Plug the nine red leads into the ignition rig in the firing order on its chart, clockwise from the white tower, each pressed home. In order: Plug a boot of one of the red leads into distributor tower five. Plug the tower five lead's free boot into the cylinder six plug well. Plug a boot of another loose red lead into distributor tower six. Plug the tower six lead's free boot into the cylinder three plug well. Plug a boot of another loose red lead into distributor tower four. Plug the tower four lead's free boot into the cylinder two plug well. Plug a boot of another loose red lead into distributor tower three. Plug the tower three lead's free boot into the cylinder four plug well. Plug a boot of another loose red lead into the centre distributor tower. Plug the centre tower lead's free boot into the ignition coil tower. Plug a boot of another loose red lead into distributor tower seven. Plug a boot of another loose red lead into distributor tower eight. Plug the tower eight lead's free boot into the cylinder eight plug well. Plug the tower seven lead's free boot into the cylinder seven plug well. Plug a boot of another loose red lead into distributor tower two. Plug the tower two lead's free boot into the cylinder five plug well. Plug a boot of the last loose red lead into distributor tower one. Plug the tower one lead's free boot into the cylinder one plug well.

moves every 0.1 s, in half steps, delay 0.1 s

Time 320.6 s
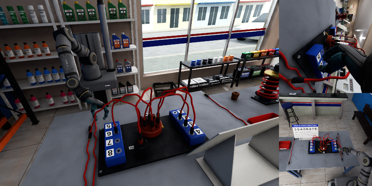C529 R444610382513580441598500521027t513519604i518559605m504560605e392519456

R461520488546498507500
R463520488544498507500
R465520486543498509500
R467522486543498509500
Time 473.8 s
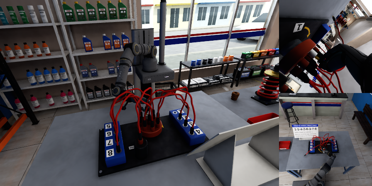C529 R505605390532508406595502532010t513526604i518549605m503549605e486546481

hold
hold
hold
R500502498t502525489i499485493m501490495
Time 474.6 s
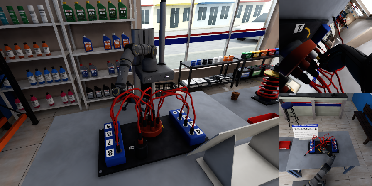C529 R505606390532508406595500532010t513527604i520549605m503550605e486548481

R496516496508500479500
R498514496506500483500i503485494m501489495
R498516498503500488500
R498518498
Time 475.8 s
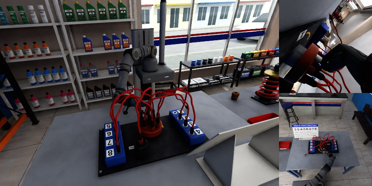C529 R505610390533507406594489532010t508527604i514549605m503550606e485555480

hold
Ri500483493m501488494
hold
Rt510526488i498482492
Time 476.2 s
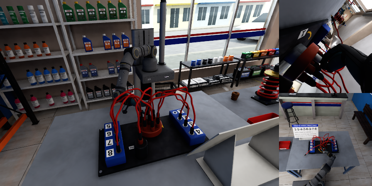C529 R505609389532508406595493532010t510527604i519549605m503550606e485553480

Ri495481491
R500506500499500508500
R500502502496500518500t508524490m500489494
R502498502494500517500t504511497i498492497m500495498
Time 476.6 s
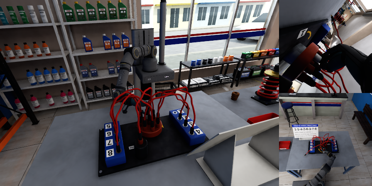C529 R505609389532508406595494532010t511527604i520549605m504550606e486553480

Rt500499500i502499500m500501500
Ri503501500
Rt500499499m500502500
Rt500499499i502502499m500503500
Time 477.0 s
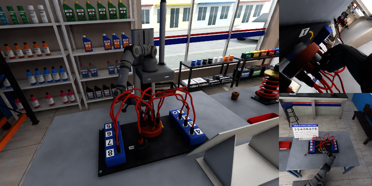C529 R505609390532508405595502532013t512524604i521550606m504551606e486550480

Rt500497500i501503500m500504500
Rt500493500i500510500m500508500
Rt501494501i497511500
Rt501497501i497506500
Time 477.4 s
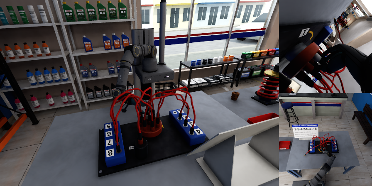C529 R505609390532508405595502532021t511521604i523555605m504555605e486550480

Ri497501500
R494490515t501501500i497498500
R488478537e484462520
R482458552t500501500
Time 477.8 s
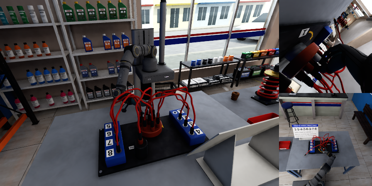C529 R505609390532508405595502532029t512518605i519560605m504560605e486549480

R480440558
R482434552
R487436543
R493456525
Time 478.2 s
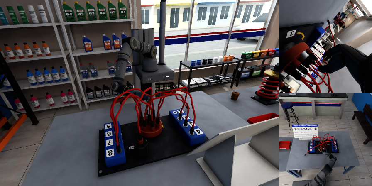C529 R501599401531508405595502531028t513519605i518559605m504560605e483536487

R497476512
hold
hold
hold
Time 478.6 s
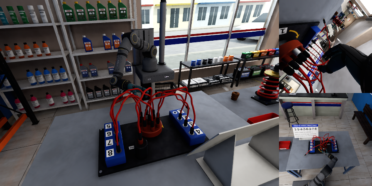C529 R500593404532508405595502532028t513519605i518559605m504560605e484531490

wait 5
R502500498
hold
hold
R500500500
hold
hold
R506502521506502499500
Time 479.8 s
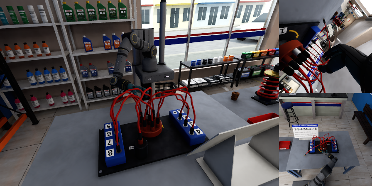C529 R500594404532508405595502532028t513519605i518559605m504560605e484531490

R513504550511504493500
R523506581517508488500
R533508600524510483500
R543512607528512481500
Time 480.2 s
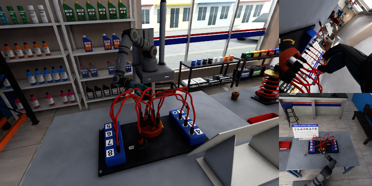C529 R503595414529514405596495528028t513519605i518559605m504560605e485526493

R551514606530514479500
R560514595533514477500
R568514582533514477500
R574514562533512477500
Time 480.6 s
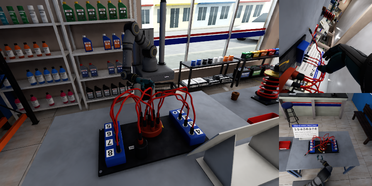C529 R513598433523529407596477516028t513519605i518559605m504560605e488517500

R580514545533512477500e517484510
R585516517533512475500
R586518487533514475500
R592520470533514477500
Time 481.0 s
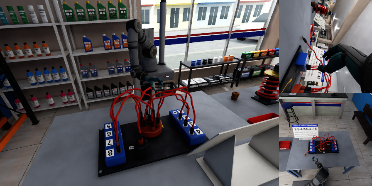C529 R527601440520544413592461502028t513519605i518559605m504560605e491513502

R600524469533514477500
R607532477533514477500
R610538486533514477500
R602542483530514479500
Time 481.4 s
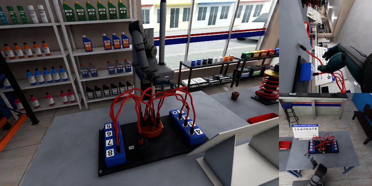C529 R546607435520559422585450484028t513519605i518559605m504560605e495516495

R592544470528512483500
R575540462522510484500
R558534462517508488500
R537522474511506493500
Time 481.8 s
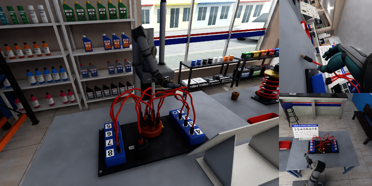C529 R563615431522569431577444469028t513519605i518559605m504560605e500524485

hold
R504502496
hold
hold
hold
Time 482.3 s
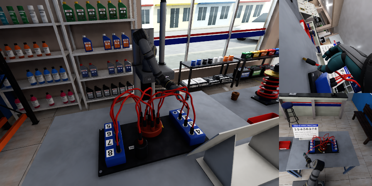C529 R566617428522571433575444465028t513519605i518559605m504560605e502527482

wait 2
R508516499498496502500
R517534496496492504500
R523546492495490506500
R522546486497490506500
R518538484497494506500
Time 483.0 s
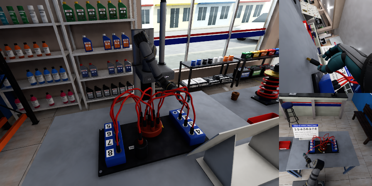C529 R569622427523570433578445470028t513519605i518559605m504560605e503532479

R512530483
hold
R501506494
hold
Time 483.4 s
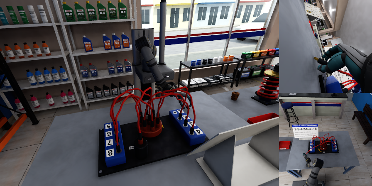C529 R571628425523570432580446472028t513519605i518559605m504560605e505538475

R500500500
Re492504501
hold
hold
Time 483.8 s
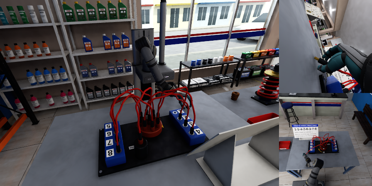C529 R571628425523570432580446472028t513519605i518559605m504560605e505538475

R500498500500498500500
hold
hold
Rt500503500i500497500m500497500
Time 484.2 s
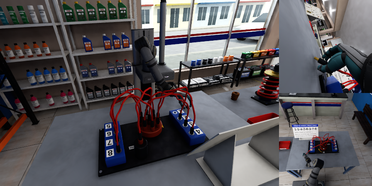C529 R571628425524570433580446473028t513519605i518559605m504560605e504539476

Rt500505500i500495500m500494500
Rt500505500i500495500
Rt500505500i500495500m500494500
Rt500505500i500495500m500494500
Rt500505500i500495500m500494500
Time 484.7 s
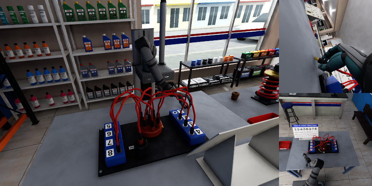C529 R571628425524570433580446473017t513524605i518554605m504554606e504539476

Rt500501500i500495500
Rt500505499i500497499m500498499
Rt501514495i500493497m500496497
Rt502522491i499489495m500494496
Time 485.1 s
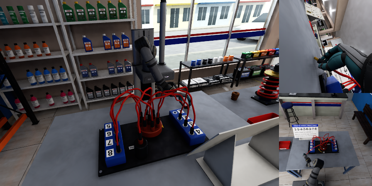C529 R572628425524570433580446473012t513525605i518550606m504550606e504539476

Rt502523491i499487495m500493497
Rm500492497
hold
Rm501491496
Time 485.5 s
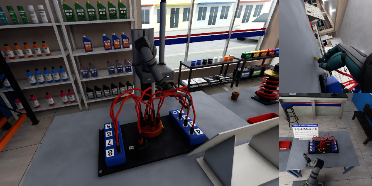C529 R572628425524570433580446473009t513528604i517550605m503551606e504539476

hold
hold
R498472500498500502500
R498442498495502508500
R498412498492504517500
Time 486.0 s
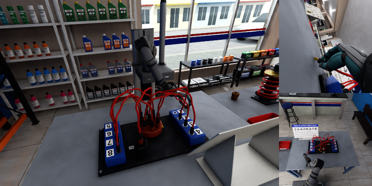C529 R571627425524570432580447473009t513528604i517550605m504550606e504537476

R496400498487506527500
R494406495482506534500
R489420489480506538500
R480442482482506538500
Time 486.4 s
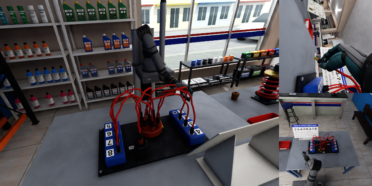C529 R570610424511567427587457474009t513528604i517550605m504550606e509520486

R471460475482506538500
R463478468482508538500
R456490461480508538500
R445502452480508538500
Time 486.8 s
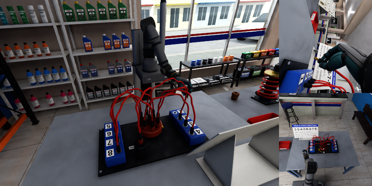C529 R565601420493558419594477475009t513528604i517550605m504550606e515511493

R436510443482506536500
R431518436485504529500
R433526436490504519500
R446534444495502511500e478538463
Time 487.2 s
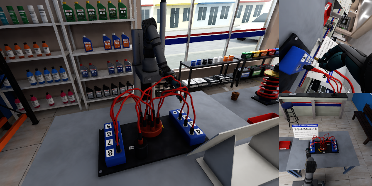C529 R554602409478544413596495473009t513528604i517550605m504550606e517513491

R464536458497502506500e480538466
R483524476
R493510489
hold
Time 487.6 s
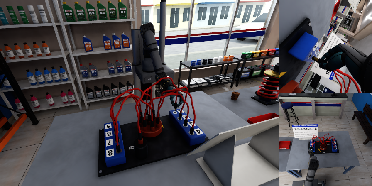C529 R546608401474541412596499472009t513528604i517550605m504550605e513520485

R500500500
hold
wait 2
R500506502508498503500
R499512506514498504500
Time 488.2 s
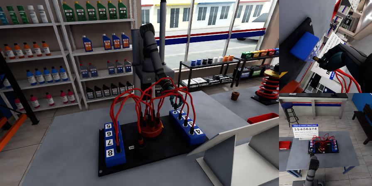C529 R546609401474541412596499472009t513528604i517550605m504550605e513520485

R500516504514498504500
R500516502508498501500
R500512500
hold
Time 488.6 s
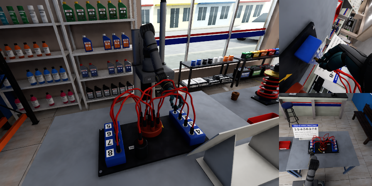C529 R546612401475547415596503473009t513528604i517550605m504550605e513520485

hold
hold
R500502500
hold
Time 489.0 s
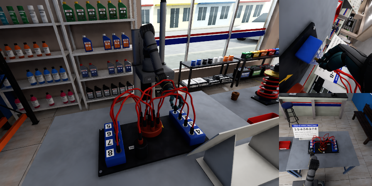C529 R546612401475547415596503473009t513528604i517550605m504550605e513521484

R500502500
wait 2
R498502500t503525489i499484493m500490496
R498504500500500496500t503526488i499483492m500490495
R496508500497500490500t503527488i500482492m500489495
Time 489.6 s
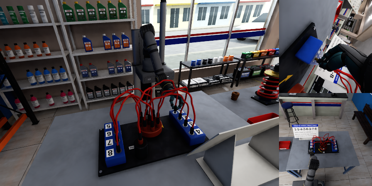C529 R546613401475547415596503473009t513528604i517550605m504550605e513521484

R496510500496500481500
R494514499494500477500
R492516497493500475500
R492518497494500481500t505528487i498485493
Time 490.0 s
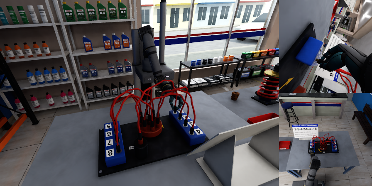C529 R546614402480547414596493473008t511528604i519548605m502550605e510524482

R492518497497500490500
R492520497500500496500t507527488m502487494
R492520499
R494518501t509526488m502484492
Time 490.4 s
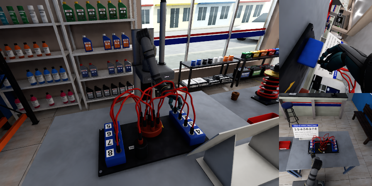C529 R546615401484545412595484474007t508530604i522546604m502552606e507527480

R496516502
R500514502504502504500t507526488m501486494
R502514500505500509500
R500512498506500515500
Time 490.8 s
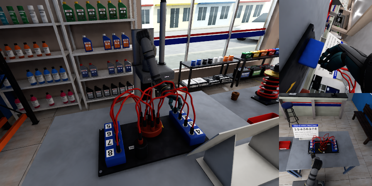C529 R546616402484545412595483474006t508530604i522545604m504553606e507528480

R498512498508500517500
R498512498
hold
hold
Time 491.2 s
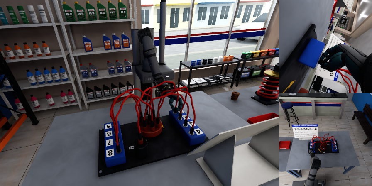C529 R546616402480546413596492474007t508529604i522545604m504552606e510526481

R498504498507500513500
R498498498508500523500t506521492i495491496m500491496
R500498498t502507498i498497499m500497499
R498498498503502510500t499500500i501500500m500501500
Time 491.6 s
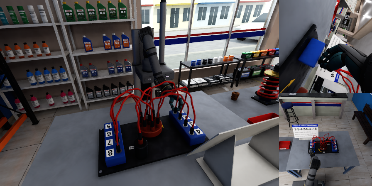C529 R546616402478547414596498474007t509529604i522546604m504552606e512524482

R498498498t499499500i501500500m500502500
Rt499499500i501501500m500502500
Rt499498499i501501499m500502499
Rt501495500i500506500m500505500
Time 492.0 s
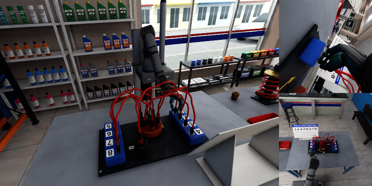C529 R546615402475547415596503473011t509527604i522548605m504554606e514523483

Rt502492500i498512501m500506500
Rt503494500i496514501m500505499
Ri497508501m500502499
Rt502499500i497501500
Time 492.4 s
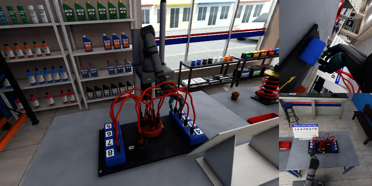C529 R546615401475547415596503473026t511520604i521558605m504559606e514523483

hold
R500498502
R504486519
R510468537
R516450552
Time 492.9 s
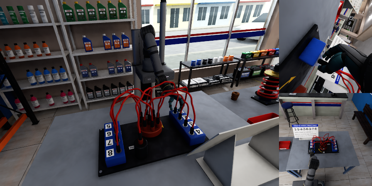C529 R546615402475547415596503473028t512519604i518560605m504560605e514522483

R518442556
R516444552
R511452543
R505468525
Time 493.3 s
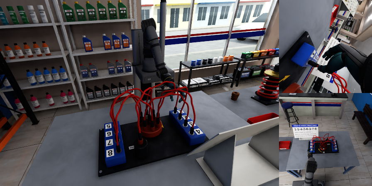C529 R549605412475547415596503473028t512519604i518560605m504560605e516512492

R503486510
hold
hold
hold
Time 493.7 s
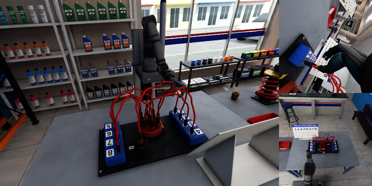C529 R550601416475547415596503473028t512519604i518560605m504560605e517509497

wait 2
R496514485496500500500
R491532473490500499500e485536456
R488546462486500498500
R486548458484500498500
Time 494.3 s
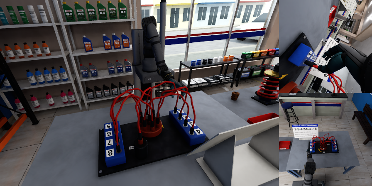C529 R550604414475545414596502473028t512519604i518560605m504560605e516511493

R487546456486502498500
R486542458488502499500
R488534462492500499500
R489524469494500499500
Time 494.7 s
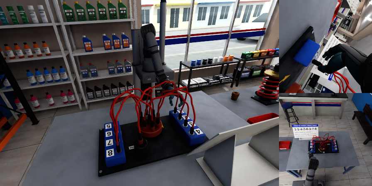C529 R547612405474537411596499472028t512519604i518560605m504560605e514522483

R494512481
hold
hold
hold
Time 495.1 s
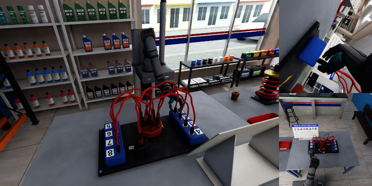C529 R546615401475535410596498472028t512519604i518560605m504560605e514527480

Rt500505500i500496500m500495500
hold
Ri500496500m500495500
Rt500504500i500496500m500495500
Ri500496500m500495500
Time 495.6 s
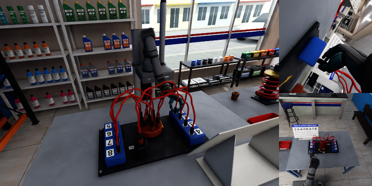C529 R546615401475535410596498472019t513523604i518556605m504555605e514526480

Rt500503500i500496500m500495500
Rt500504500i500495500m499500500
Rt500504500
Rt500499500i500495500m500501499
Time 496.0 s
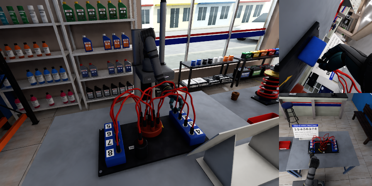C529 R546615401475535410596498472013t513526604i518551605m504552606e514526480

Rt501507498i500495498m500495498
Rt502516494i499490495m501492497
R498500498t502523491i499486494m500490497
Rm500492497
Ri499488495m500492497
